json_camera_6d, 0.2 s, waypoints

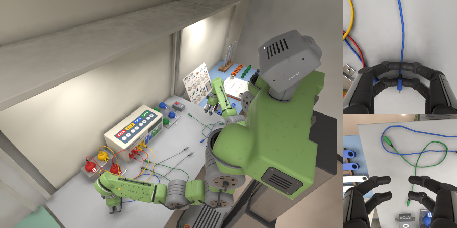R 296 -17 1320, -3 73 68, -60 53 -60, 33, tips 19 -25 131, 18 24 130, -18 24 130, -18 -24 130. L -284 470 922, -4 69 72, 18 71 -68, 0, tips 19 8 130, 18 -5 130, -18 -9 129, -18 11 129. Base. Camera 977, 3 -73 -68
{"right": {"position": [0.296, -0.017, 1.320], "rotation": [0.801, 0.426, -0.420, -0.597, 0.530, -0.602], "gripper": 0.033, "thumb": [0.019, -0.025, 0.131], "index": [0.018, 0.024, 0.130], "middle": [-0.018, 0.024, 0.130], "ring": [-0.018, -0.024, 0.130]}, "left": {"position": [-0.284, 0.470, 0.922], "rotation": [0.984, -0.101, 0.148, 0.175, 0.713, -0.679], "gripper": 0.000, "thumb": [0.019, 0.008, 0.130], "index": [0.018, -0.005, 0.130], "middle": [-0.018, -0.009, 0.129], "ring": [-0.018, 0.011, 0.129]}, "base": [0.000, 0.000, 0.000]}

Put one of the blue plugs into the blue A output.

{"right": {"position": [0.295, -0.017, 1.320], "rotation": [0.801, 0.424, -0.423, -0.598, 0.527, -0.604], "gripper": 0.033, "thumb": [0.019, -0.025, 0.131], "index": [0.018, 0.024, 0.130], "middle": [-0.018, 0.024, 0.130], "ring": [-0.018, -0.024, 0.130]}, "left": {"position": [-0.280, 0.443, 0.901], "rotation": [0.986, -0.088, 0.142, 0.162, 0.709, -0.686], "gripper": 0.000, "thumb": [0.018, -0.010, 0.115], "index": [0.018, 0.025, 0.105], "middle": [-0.018, 0.018, 0.108], "ring": [-0.018, -0.016, 0.108]}, "base": [0.000, 0.000, 0.000]}
